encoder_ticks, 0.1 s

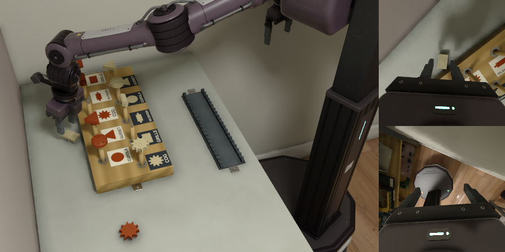R joints -28 11 -21 132 -1 -102 25, 278 -131 868, 0 0 -100, 0 -100 0, 110. L joints 45 75 -61 48 -61 4 80, 418 687 863, 18 6 -98, 32 -95 0, 41. Torso joints 791. Base. Camera -527 1123 1788, 51 -51 -69, -70 -71 0
1734,2173,1813,3547,2033,885,2328,110,2556,2904,1356,2599,1357,2096,2957,41,791,0,0,2048

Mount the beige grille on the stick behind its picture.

1734,2173,1812,3547,2033,885,2328,110,2553,2901,1356,2595,1361,2097,2955,41,791,0,0,2048
